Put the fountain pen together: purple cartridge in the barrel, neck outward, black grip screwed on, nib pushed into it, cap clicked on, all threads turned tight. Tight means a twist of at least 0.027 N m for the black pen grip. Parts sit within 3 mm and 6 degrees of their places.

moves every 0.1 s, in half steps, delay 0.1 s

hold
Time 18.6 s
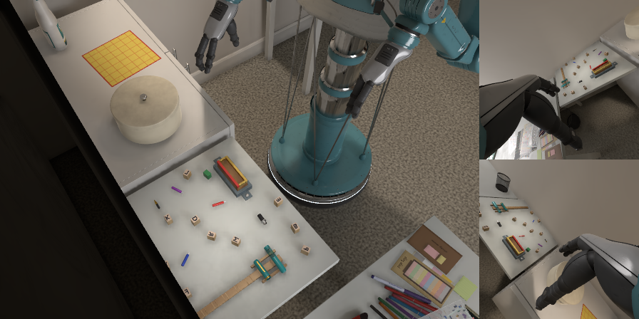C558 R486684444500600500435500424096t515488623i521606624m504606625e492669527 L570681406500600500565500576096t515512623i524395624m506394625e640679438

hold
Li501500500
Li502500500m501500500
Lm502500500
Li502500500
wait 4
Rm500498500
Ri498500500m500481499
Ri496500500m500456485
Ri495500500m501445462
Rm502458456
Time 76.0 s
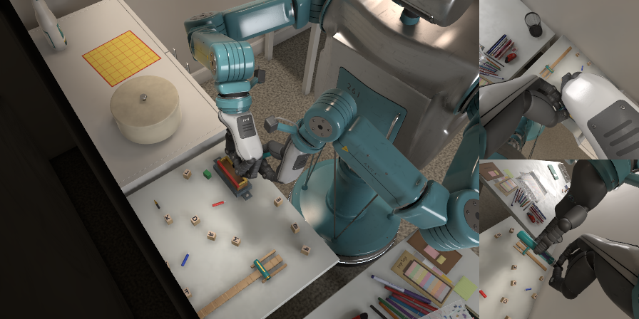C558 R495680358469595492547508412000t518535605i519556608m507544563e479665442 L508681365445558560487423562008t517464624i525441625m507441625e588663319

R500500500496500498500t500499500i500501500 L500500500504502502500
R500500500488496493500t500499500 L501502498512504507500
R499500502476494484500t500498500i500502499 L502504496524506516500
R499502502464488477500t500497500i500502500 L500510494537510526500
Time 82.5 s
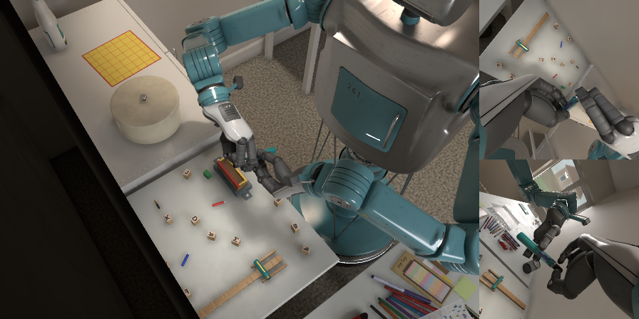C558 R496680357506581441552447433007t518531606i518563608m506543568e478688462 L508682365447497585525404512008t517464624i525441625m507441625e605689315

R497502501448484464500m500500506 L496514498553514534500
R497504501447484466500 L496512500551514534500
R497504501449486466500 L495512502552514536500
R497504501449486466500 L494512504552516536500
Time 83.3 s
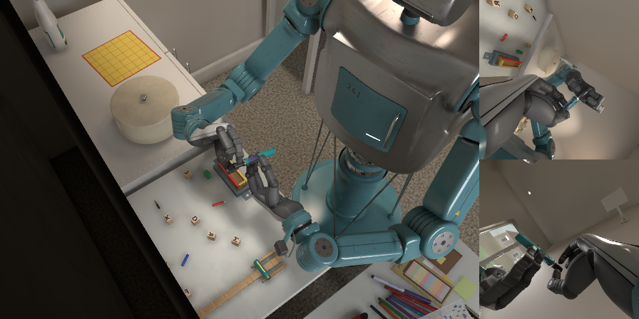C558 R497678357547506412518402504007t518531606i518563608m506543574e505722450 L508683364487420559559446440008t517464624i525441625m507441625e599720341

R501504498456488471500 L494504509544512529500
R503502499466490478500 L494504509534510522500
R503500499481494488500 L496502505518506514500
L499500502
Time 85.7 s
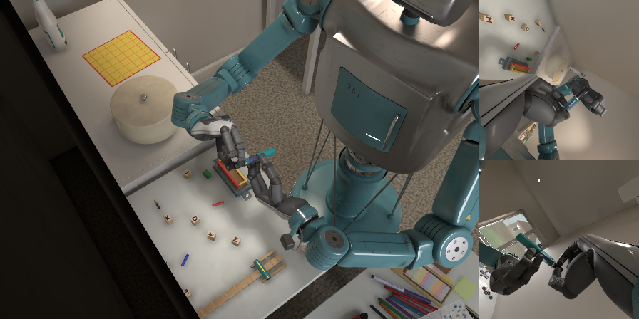C558 R497679356534543416537412470000t518535606i519556608m506543564e491711461 L508683364466448578549419468008t517464624i525441625m508441625e607710327

R503496499553514534500m500501499 L505488498448486464500
R503498499553516534500 L504486500447484466500
R503498499553516534500 L504486500447484466500
R501498498551516534500 L502486501448484464500
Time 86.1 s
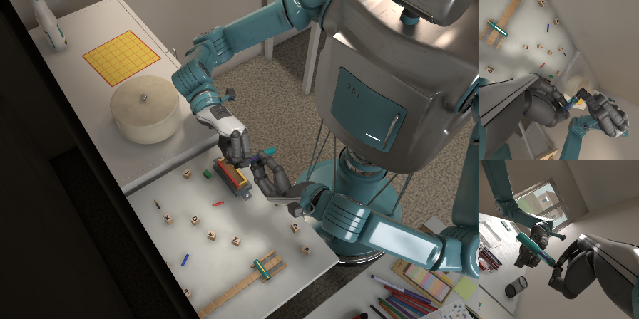C558 R497680357510577437551442437000t518535606i519556608m506544563e478690463 L509682364449491585529404507008t517464624i525441625m507441625e607691315

R501498498553516534500e480404459 L501488503448484464500
R502500496553516534500 L500488504448484464500
R503498497553516534500 L500486504447484466500
R502498496547516532500 L498488504453486468500
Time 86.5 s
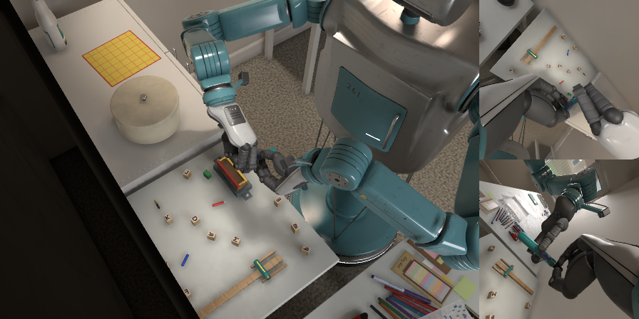C558 R496681358483594471552484416000t518535606i519556608m506544563e476671452 L509681364443536574502411545008t517464624i525441625m507441625e597671314

R501498498539512527500 L498490506459488473500
R503500499527508519500 L498494504473492482500
hold
L500500500497500497500
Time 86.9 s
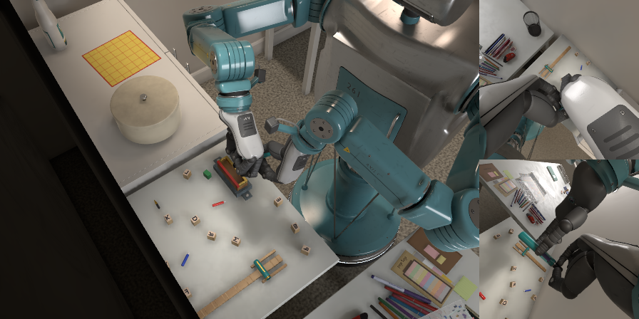C558 R495680358468595492547508412000t518535606i519556608m506544563e478662443 L508680365445557560487423562008t517464624i525441625m507441625e589661318

R500500500500500500500
L499500502500500500500
hold
Rt500504498i501496497m500501499
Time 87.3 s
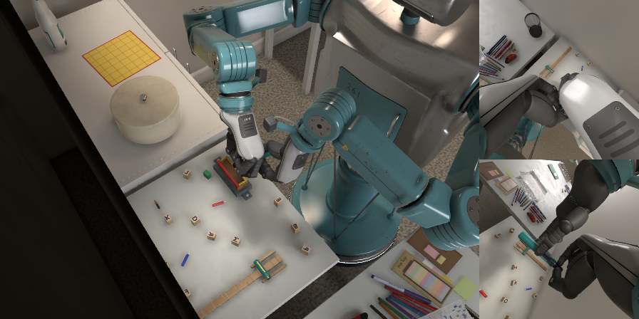C558 R496680358468595492547508412000t518535606i519556608m506544563e478662443 L508681365445558560487423562008t517464624i525441625m508441625e589661319

Rt500501499i500498499m500501500 L500500500502500501500
R500500500497498497500t500499500i500501500m500499500 L500500500506500502500
R499500502489496491500t500499500i500501500m500499501 L501502498512504507500
R499500502476494484500t500498500i500502500 L502506496522506515500
R499500502464490477500t500497501i500502500 L502508494535510525500
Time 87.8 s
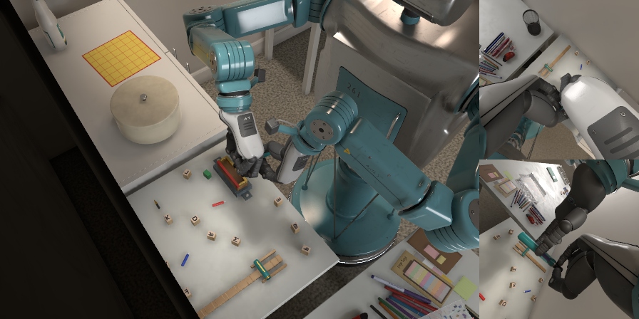C558 R496680358474595483549498413003t518533606i518558608m506544564e477666447 L508681365444549566493417555008t517464624i525441625m507441625e592665317

R499500502454486469500t500495500i499504499 L500512494547514532500
R497500503450484465500t500497500i499505500m500500503e493580571 L500512496553516534500
R497502503447484466500t500500499m500500506 L499512497553516534500
R497502503447484466500t500501500i500502500m500500506 L497512497553516534500
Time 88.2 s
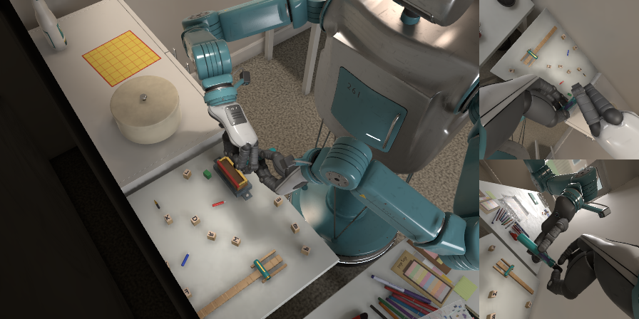C558 R496680357496589454553463424009t518529606i518562608m506544565e476682460 L508681365444514582515405527008t517464624i525441625m507441625e603684314

R498502504448484464500t500501500m500500506 L497512497553516534500
R497502503448484464500m500500505 L496514498552516536500
R497504501447484466500 L495514502550514535500
R498504499447486466500 L495514502551514534500
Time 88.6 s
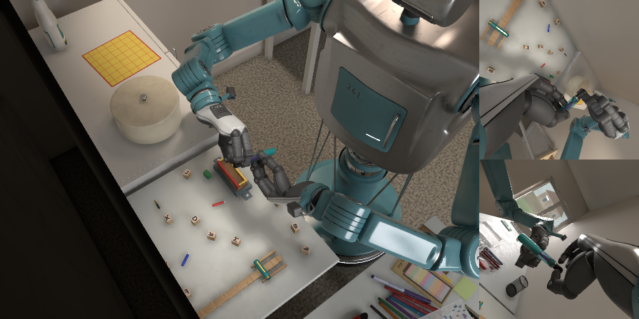C558 R497679357522563425546426451008t518530606i518563608m506544573e483702465 L508682364456469584539409487008t517464624i525441625m507441625e608703321

R498504499448486464500 L494510504553516534500
R497504501448484464500 L494510504552516536500
R497504501447484466500 L493510506552514536500
R500504500447486466500 L494508509552514536500
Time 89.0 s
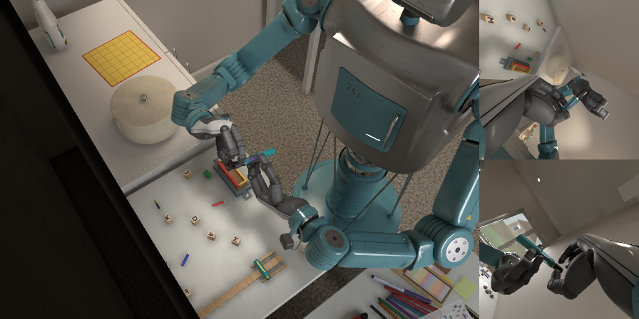C558 R497678357543522412527404488008t518530606i518563608m506544574e500720455 L508683364477431569556433451008t517464624i525441625m507441625e602718337

R501504498449486466500 L494506510550514535500
R501504498456486471500e548506440 L494504509542514530500
R501502498465490479500 L495504507534510522500
R501500498480494490500 L496502505519506512500
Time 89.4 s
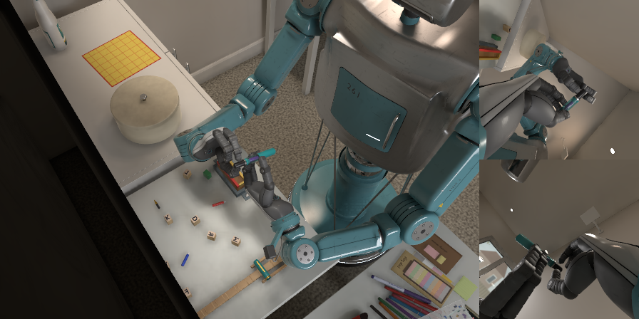C558 R497678357551482416504403524008t518530606i518563608m506544574e511723442 L507683365501409542561467428008t517464624i525441625m507441625e592721351

R503500499 L498502504507502505500
hold
hold
hold
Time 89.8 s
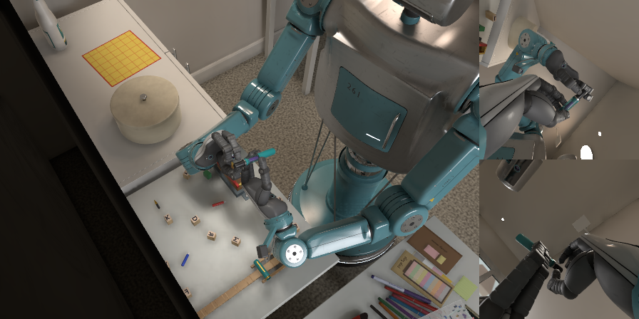C558 R497677357552475418501404529008t518530606i518563608m506544574e512722441 L507684365505407537561474426008t517464624i525441625m507441625e590721352

Rt499505500i500495500
hold
Rt500504500i501495500
Rt501498500i501495500
Ri501495500
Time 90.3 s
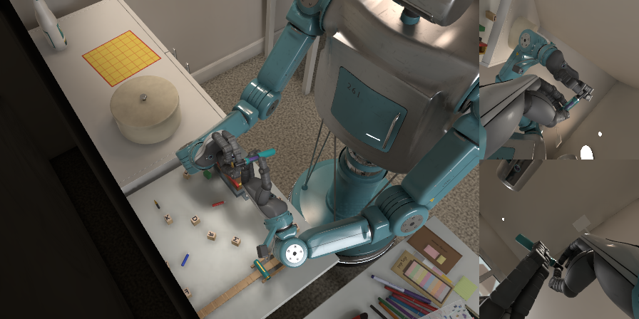C558 R497677357552476418501404529002t517534606i518559608m507544574e512722441 L507683365505407537561474426008t517464624i525441625m507441625e590721352

Rt500500499i500498499
Rt500506497i500497497m500500498
Rt501510495i501494495m500500497
Ri502493495m500500497
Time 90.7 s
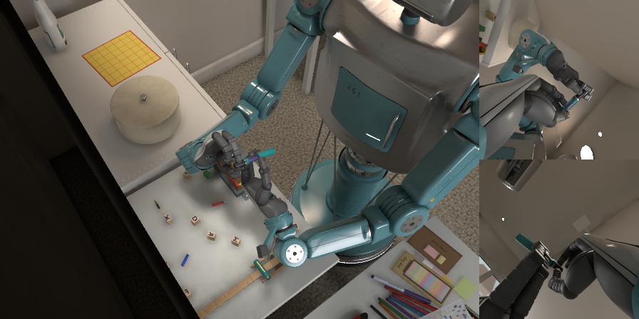C558 R497677357552476418501404529001t518534605i519556607m507544573e512722441 L507684365505407537561474426008t517464624i525441625m507441625e590721352

Rt501510496i502491495m500500497
Rm500500497
R500500500m500500497
Rm500500497
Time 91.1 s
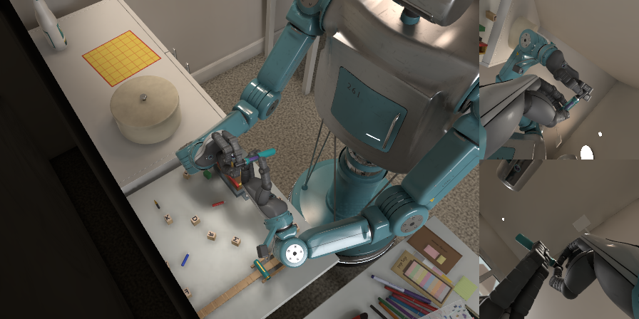C558 R497677357552476418501404529000t518536605i520556608m507544569e512722441 L507684365505407537561474426008t517464624i525441625m507441625e590721352

R500500500502500501500m500500497 L500500500499500497500
R500500500510504506500 L501498498490498492500
R500498500523508513500m500500497 L504498495478494485500
R502498501536510523500 L505496493464488477500e548492440
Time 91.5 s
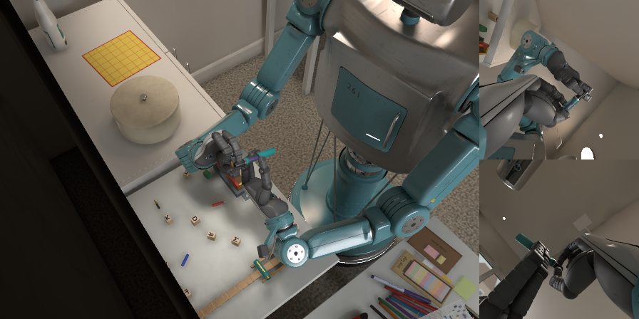C558 R497677357552482416505403524000t518536605i520556608m507544566e510723444 L507683365501409541561468428008t517464624i525441625m507441625e593721349

R502496501547514532500 L507494492452486470500e558480422
R502496501553516534500m500501498 L507492492447484466500e556466415
R502496501553516534500 L507492492448484464500
R503496499551514534500 L507490494448484464500
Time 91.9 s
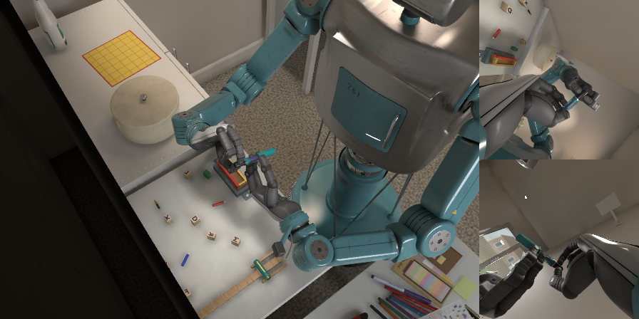C558 R497679356543522412527404489000t518536605i520556608m507544563e496717458 L508683365478431568557434451008t517464624i525441625m508441625e604715332

R503496499550514535500 L507488494448486464500
R503496499552516536500 L506488496448486464500
R503496499553516534500 L505488498447486466500
R503498499553516534500 L504488500447484466500
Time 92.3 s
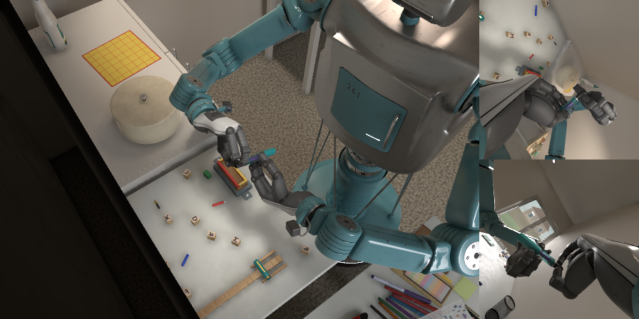C558 R497679356522562425546425452000t518536605i520556608m507545562e481697465 L508682364456469584540409487008t517464624i525441625m508441625e608697318

R503498499553516534500 L502488501448484464500
R501498498553516534500e476398464 L501486503448484464500
R501498498553516534500 L501486503448484464500
R503498497553516534500 L501488503448484464500
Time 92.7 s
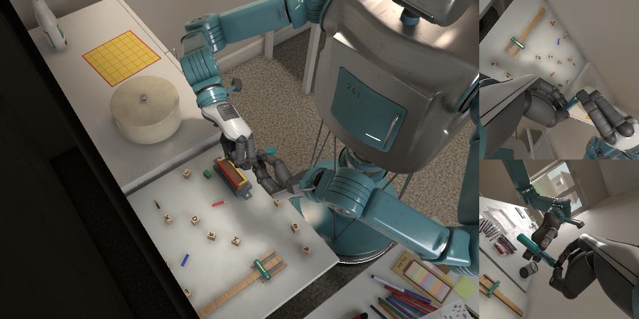C558 R496680357497588453553462424000t518535606i520556608m507545562e475676459 L509681364444514582515405527008t517464624i525441625m508441625e602677313

R503500497551516534500 L500488504449484466500
R501498498544514531500 L498490506456486471500
R501498498533510524500 L498492506466490478500
R503500499519506512500 L498494504480494485500
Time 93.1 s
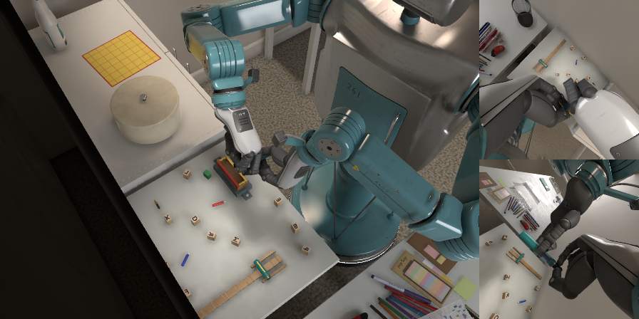C558 R496680358472595486549502413001t518534607i520556607m507545562e478662446 L509681365444552564491419558008t517464624i525441625m508441625e591661317

R502500501507502505500
hold
R500500500
hold
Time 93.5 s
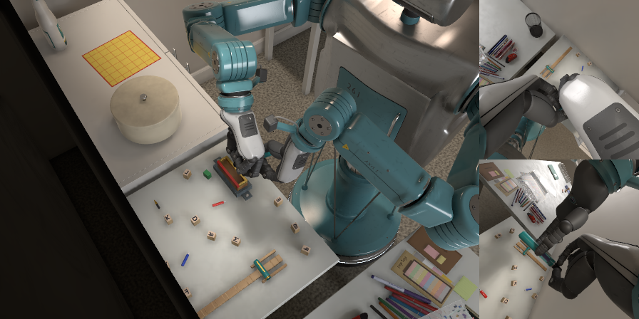C558 R496680358469595492547508412001t518534607i520555607m507545562e478660444 L508680365445558560487423562008t517464624i525441626m508441625e589660318

hold
R502500501507502503500 L500500500494498498500
R502500501512504507500t501511493i500492497 L499498502488496493500
R503500499515506510500 L499496502485496490500
R501500498515506510500 L498496504485496490500
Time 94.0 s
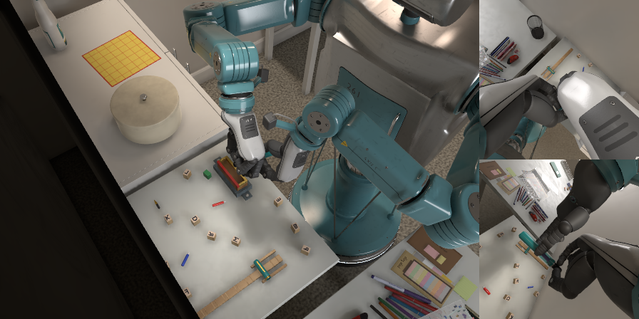C558 R496680358466594498545515412001t518534607i519555606m507545562e480658441 L509680365446563556483427566008t516464624i525441626m508441625e587657320

R501500498510502506500 L499498502490496494500
R500500500503500503500
hold
hold
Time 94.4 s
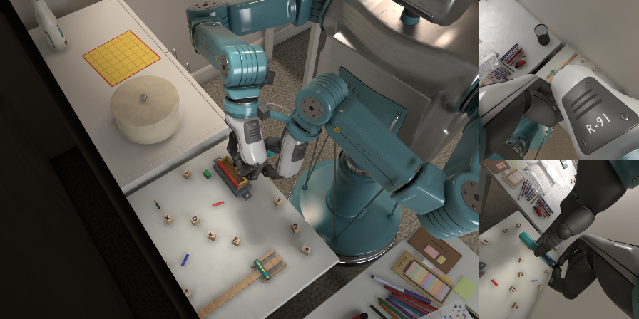C558 R495680359462592504543521412001t518534607i519555607m507545562e481656439 L508680365447568551479431570007t516463623i525441625m508440625e585655322

hold
Rt501506497i501496499
Rt501500500i500499500
Rt500499500i500501500
Rt500498500i500502500
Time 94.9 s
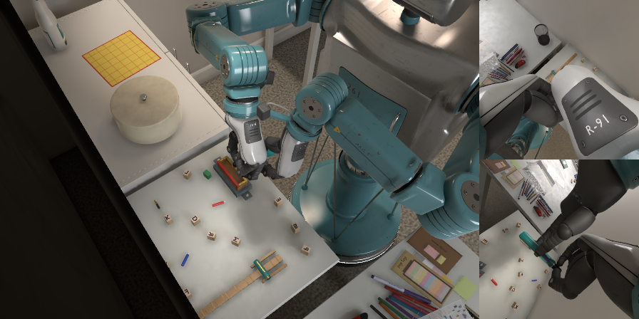C558 R496680359462592504543521412002t518533608i519555607m507545562e481656439 L508680365447568551479431570007t516463623i525441625m508440625e585655322

Rt500497500i500503500
Rt500497500i500503500
Rt500496500i499507500m500499504
Rt499499499m500499506
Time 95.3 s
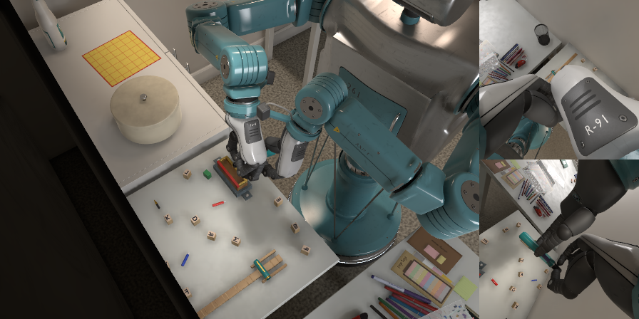C558 R496680359462592504543521412007t518530608i519558607m507545562e481656439 L508680365447568551479431570007t517463623i525441625m508440625e585655322

hold
Rm500500506
R501498498i500501500m500500506
R501494498
